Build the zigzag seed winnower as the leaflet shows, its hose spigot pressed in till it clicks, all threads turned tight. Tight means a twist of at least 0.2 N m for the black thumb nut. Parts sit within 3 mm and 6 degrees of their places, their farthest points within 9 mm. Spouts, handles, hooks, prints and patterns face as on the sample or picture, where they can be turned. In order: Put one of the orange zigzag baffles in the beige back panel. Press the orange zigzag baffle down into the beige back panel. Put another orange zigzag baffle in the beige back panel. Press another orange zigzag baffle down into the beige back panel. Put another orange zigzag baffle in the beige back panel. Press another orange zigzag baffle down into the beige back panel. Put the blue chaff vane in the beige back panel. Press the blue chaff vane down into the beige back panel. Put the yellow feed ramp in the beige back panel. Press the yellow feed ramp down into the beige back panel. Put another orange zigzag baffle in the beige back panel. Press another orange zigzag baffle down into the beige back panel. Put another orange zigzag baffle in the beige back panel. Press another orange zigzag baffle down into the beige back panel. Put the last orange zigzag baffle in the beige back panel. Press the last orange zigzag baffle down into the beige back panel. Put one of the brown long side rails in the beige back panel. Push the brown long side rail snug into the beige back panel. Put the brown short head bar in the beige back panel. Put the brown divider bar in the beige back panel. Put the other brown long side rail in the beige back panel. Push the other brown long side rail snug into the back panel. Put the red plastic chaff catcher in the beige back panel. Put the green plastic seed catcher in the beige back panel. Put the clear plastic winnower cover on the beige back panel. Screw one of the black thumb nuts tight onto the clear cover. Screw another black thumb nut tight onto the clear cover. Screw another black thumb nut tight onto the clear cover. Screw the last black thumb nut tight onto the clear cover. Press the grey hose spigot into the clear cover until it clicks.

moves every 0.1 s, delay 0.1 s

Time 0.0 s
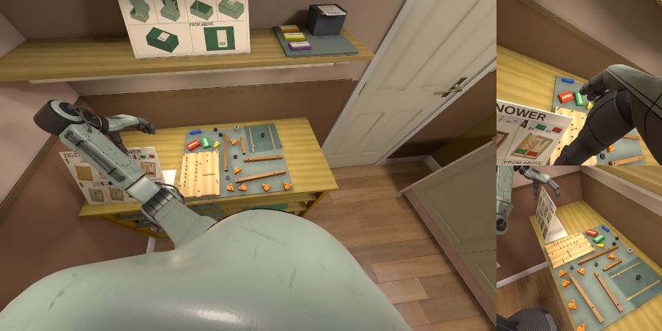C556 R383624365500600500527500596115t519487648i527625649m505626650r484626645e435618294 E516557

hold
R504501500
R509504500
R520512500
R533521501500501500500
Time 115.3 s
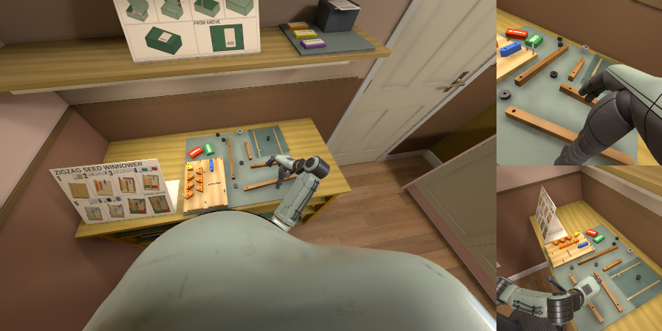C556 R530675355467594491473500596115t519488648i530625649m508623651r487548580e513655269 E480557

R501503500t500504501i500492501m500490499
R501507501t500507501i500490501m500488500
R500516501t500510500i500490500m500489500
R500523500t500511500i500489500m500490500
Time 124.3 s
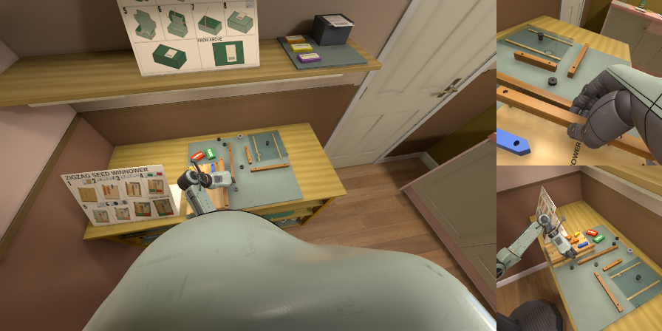C556 R465696360495594535599499515012t520538648i531569650m508570650r487552568e484658260 E480557

R500507501
hold
hold
R500501501t502512497i499493498m500495498
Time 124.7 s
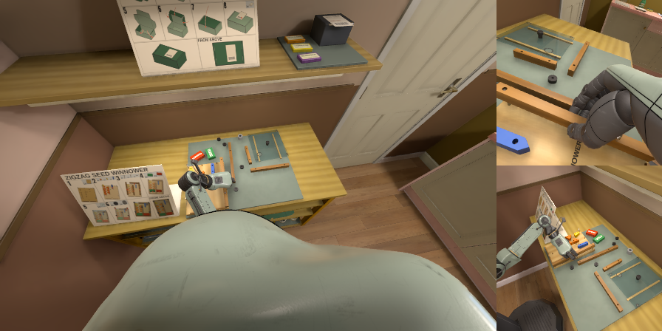C556 R465697360495594535599499514012t519538648i531569650m508570650r487552568e484658260 E480557

R500499501t499500500i500499500m500499500
R500494501t500499500i500501500m500501500
R499487503500501501500
R496476512500506502500t500500499i500501500m500501500
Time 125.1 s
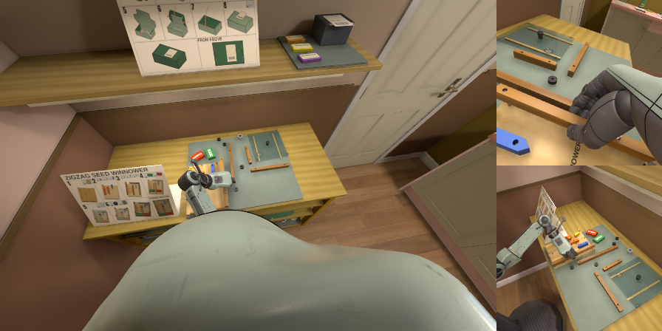C556 R465695360495594535599500514016t519536649i531571651m508571650r487552568e484658260 E480557

R494470521500511502500i500501500m500501500
R490477532500516503500t500496500i500505500m500506500r500499501
R487487540500520504500t500493500i500510499m500509499r500498506
R488492540501521504500t500495501r500497508
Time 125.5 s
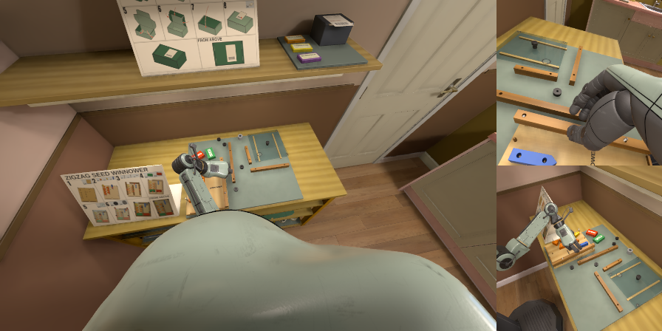C556 R461685373499593536599505491024t519533648i531575650m508577650r487550570e473652279 E480557

R490495536501520503500t500499501i500505500r500498508
R490498534501518503500t500501500m500501500r500499506
R490500531502516503500
R491502527502514503500r500500502
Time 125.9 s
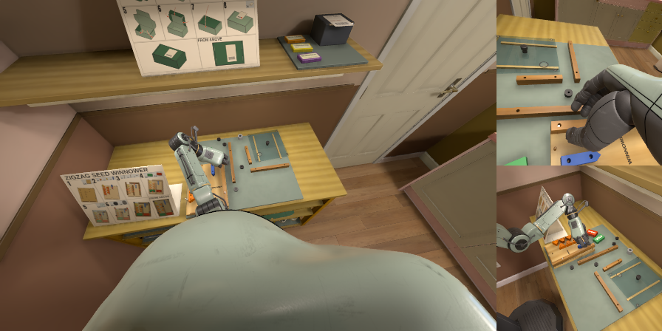C556 R457684388506592538592510463029t519532649i531580650m508581649r487548579e464639299 E480557

R494505520501511502500
R498509510r500500501
R500512502501501501500
R500511499
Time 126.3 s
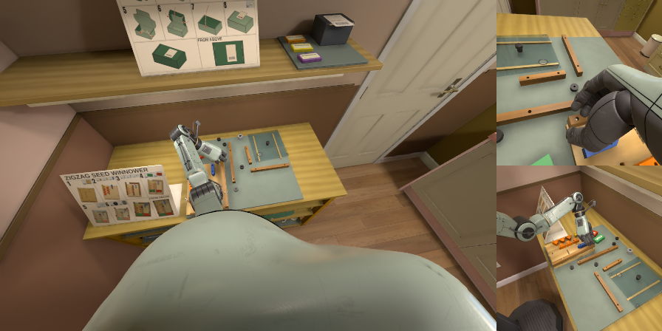C556 R456688394508592538588512454029t519532648i531580650m508581649r487548580e461632306 E480557

R500511499
R500512500
R499516500m500501502
R499518501
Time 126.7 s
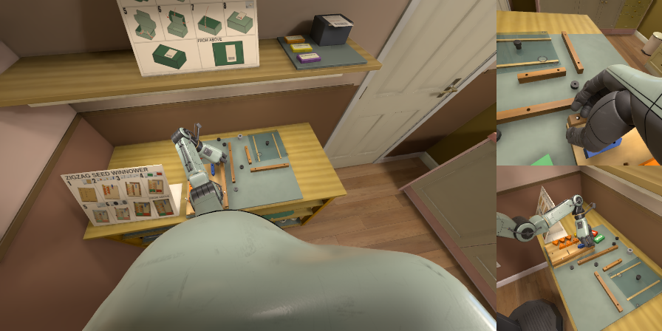C556 R456692394508592539588512454028t519532648i531580650m509579648r487548580e461632307 E480557

R499515501m499502502
R499505501
R500502499
R500500499
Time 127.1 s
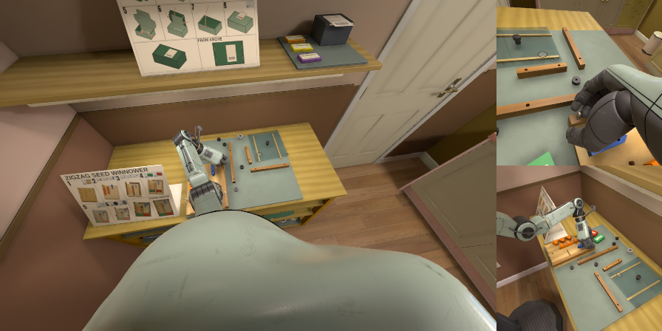C556 R456695394508592539588512454028t519532648i531580650m508579649r487548580e461632307 E480557

R500498500m500502501
hold
hold
hold
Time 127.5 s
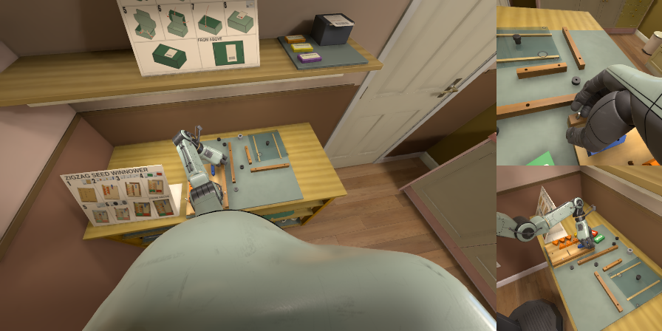C556 R456694394507592538588512454029t519532648i531580650m508580650r487548580e461633306 E480557

hold
R500494500i500498500m500498500
R500487500t501502500
R501480500499499500500t501509498i499495498m500495498r500500498
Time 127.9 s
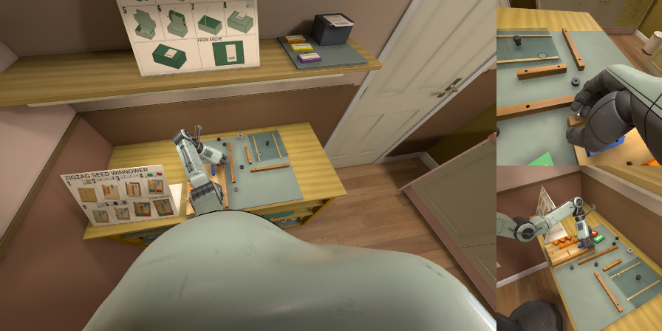C556 R456691394507592538588512454028t519532648i531579650m508579650r487548580e462633306 E480557

R504476502498498500500t500499500i500499499m500499499r500501500
R514481507496494500500t500499501i500501500m500501500r500500501
R526490512494488500500r500500501
R538496517491482500500
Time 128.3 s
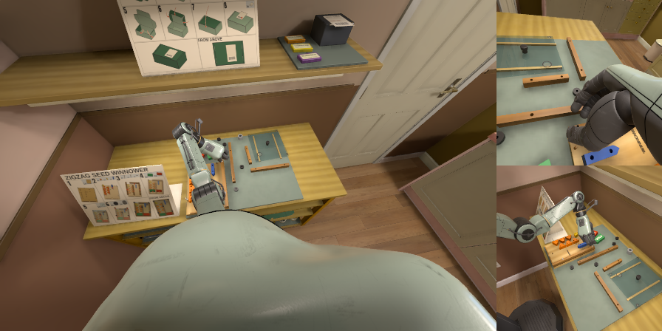C556 R462684396503594533592510463026t519533649i531578650m508579649r487548580e465634307 E480557

R547499521488478500500
R552505523486476499500
R553511524487475497500
R549521523488476496500
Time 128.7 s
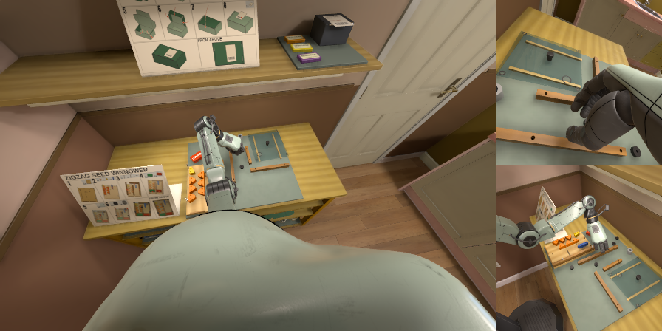C556 R483686405496599513600504496026t520534649i531578650m508579650r487548580e476633312 E480557

R543528521490479495500
R532526515493484496500
R520518509496490497500
R509509504
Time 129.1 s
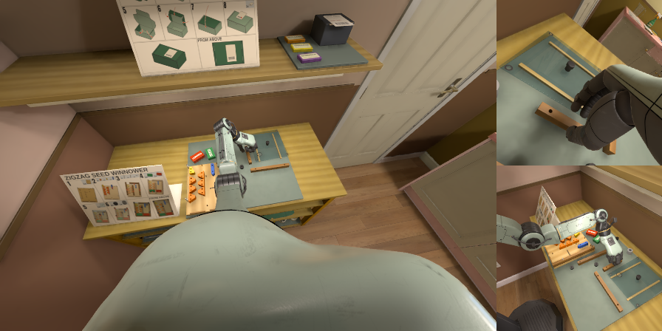C556 R498696411500600500598500520026t520534649i531578650m508579650r487548580e482630316 E480557

R502503501500499499500
hold
hold
hold
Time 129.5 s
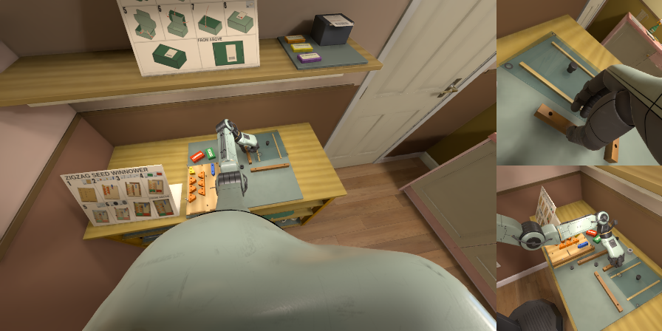C556 R499697412501600499598500521026t520534649i531578650m508579650r487548580e483629317 E480557

R499503499501500500500
R498506499501500501500
R499509499
R500512500
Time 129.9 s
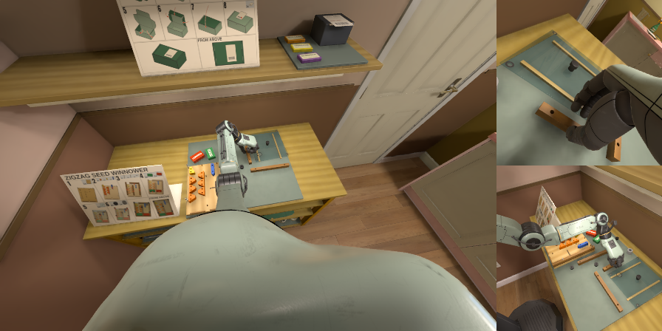C556 R498699412500600500598500521026t520534649i531578650m508579650r487548580e482630317 E480557

R500513500
R500511500
R500508501
R500505500
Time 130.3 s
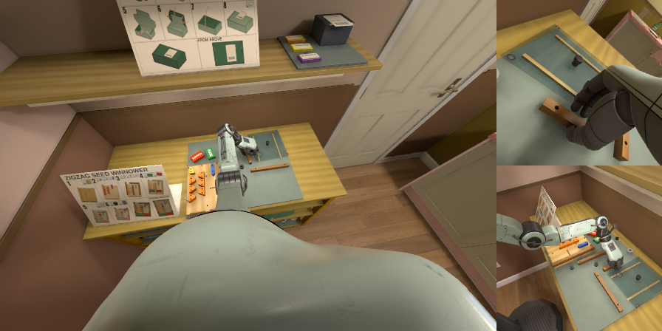C556 R498705412500600500598500521026t520534649i531578650m508579650r487548580e482628318 E480557

hold
hold
hold
Rt500505500i500497500m500497500
Rt500506500i500496500m500496500
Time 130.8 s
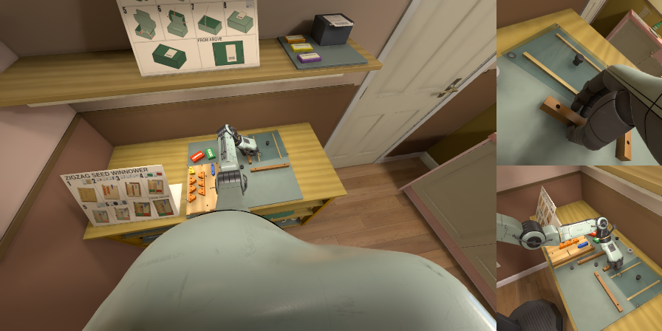C556 R498705411500600500598500521025t520535649i531578650m508579650r487548580e482628318 E480557

Rt500506500i500496500m500495500
Rt500506500i500495500m500495500
Rt500505499i500495500m500495500
Rt500502499i500499500m501500500
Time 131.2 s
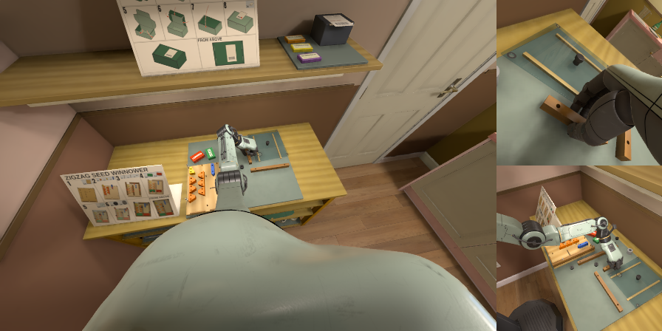C556 R498705412500600500598500521015t520539650i531573650m508574650r487548580e482628318 E480557

Rt501508497i499498499m500498498r500500499
Rt501516495i499495498m500495497r500500496
Rt502519494i499492497m499491496
Rr500500496
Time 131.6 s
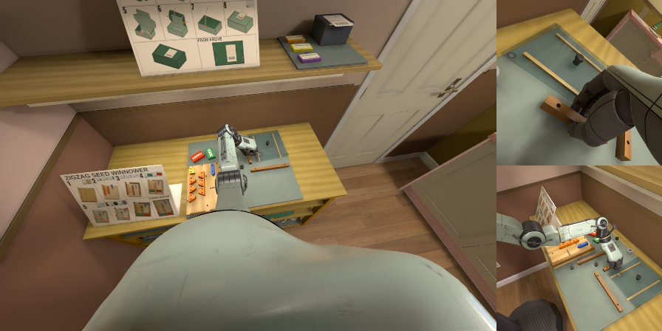C556 R498705411500600500598500521013t520542648i531574650m508574649r487549577e482628318 E480557

Rr500500497
Rr500500497
Rr500500497
Rr500501497
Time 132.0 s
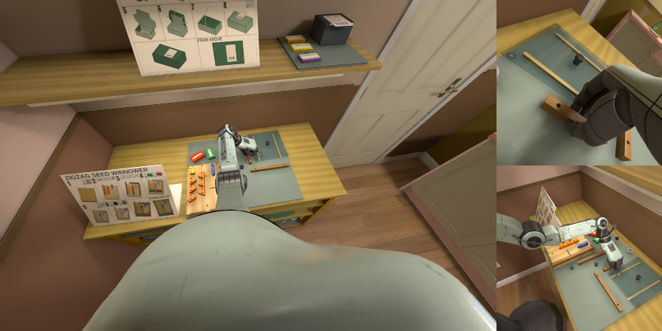C556 R498705411500600500598500521013t520542648i531573650m508574649r487549573e482628318 E480557

hold
R499496500r500501497
R499490500500499500500
R495483499500497500500
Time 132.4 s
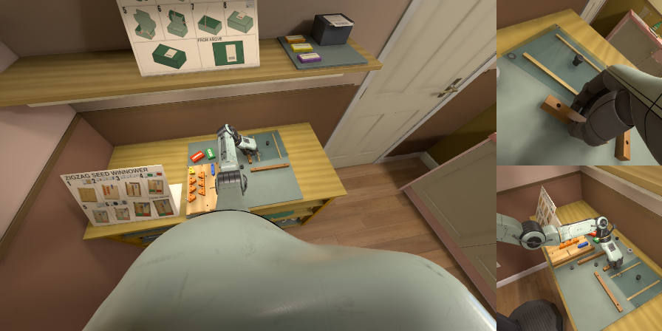C556 R498703411500600500598500522013t520542648i531573650m508574649r487550569e482629317 E480557

R490475496500493500500r500501498
R485470494500489500500
R479471492500484500500
R472473490500479500500
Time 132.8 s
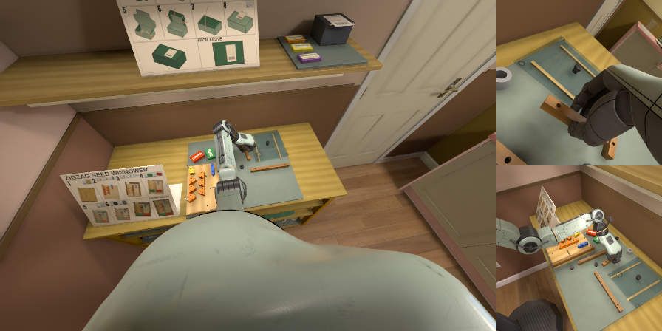C556 R492691409500600501593500537013t520542648i531573650m508574649r487551567e481636309 E480557

R466478488500475500500
R461487487500472500500
R457494486500469500500
R457498486500468500500
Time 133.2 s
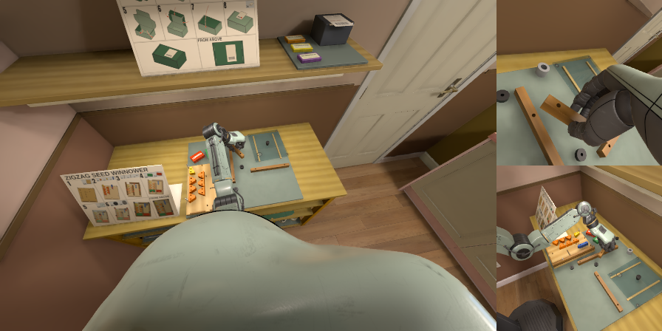C556 R475684404500600501569500572013t520542648i531573650m508574649r487551567e479644297 E480557

R456500485500468500500
R456501485500468501500
R457501486499468501500
R456501486499468501500
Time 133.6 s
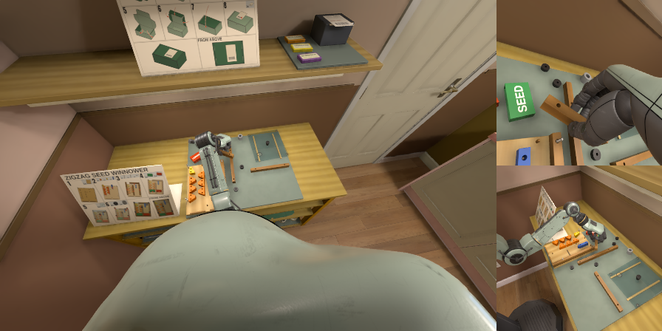C556 R456684398500600500527500596013t520542648i531573650m508574649r487551567e479649288 E480557

R458501486500470501500
R464500488500474501500
R472503491500479501500
R484511495500487501500
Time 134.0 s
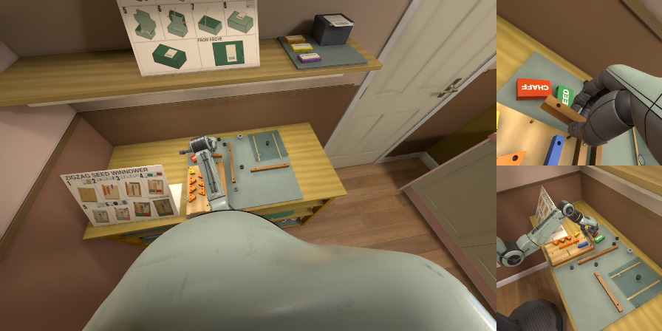C556 R440685392500600500488500599013t520542648i531573650m508574649r487551567e478650285 E480557

R493517498499494501500
R498517499
R499513500500500501500
R500507500
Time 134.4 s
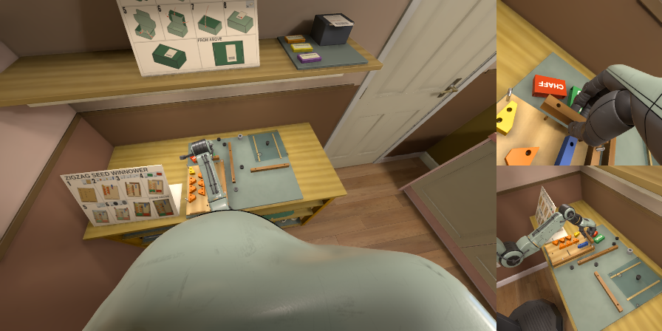C556 R438691391499600499483501599013t520542648i531573650m508574649r487551567e478651284 E480557

hold
hold
R500500500501500500500
R500502499502500500500
R500502499502500500500
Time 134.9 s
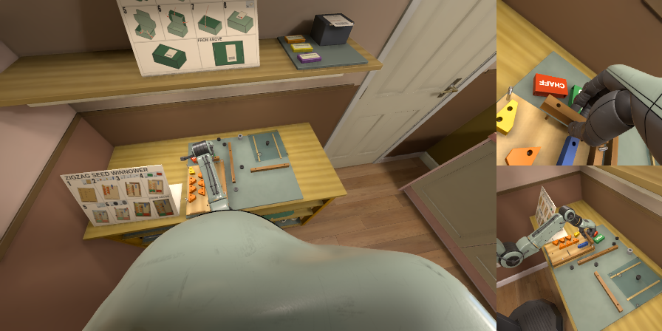C556 R438692392499600500483499599013t520542648i531573650m508574649r487551567e479651283 E480557

R500503499502500500500
R500507499
R500511499
R501510500
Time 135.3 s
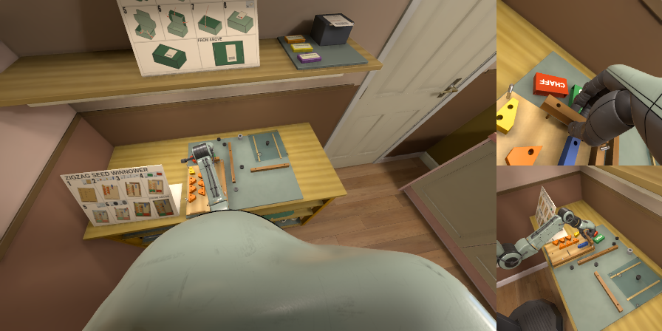C556 R438694391499600503483497599013t520542648i531573650m508574649r487551567e479652282 E480557

R501509499
R501508499
R501508500t502516495i498491497r500501500
R501506500
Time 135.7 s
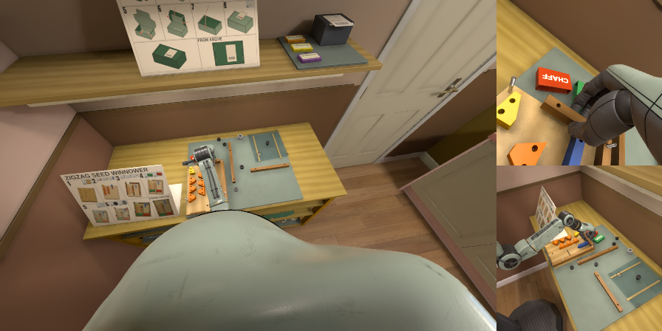C556 R439698391499600503483497599013t520542648i531573650m508574649r487551567e480652281 E480557

R500504500
R500502500
hold
hold
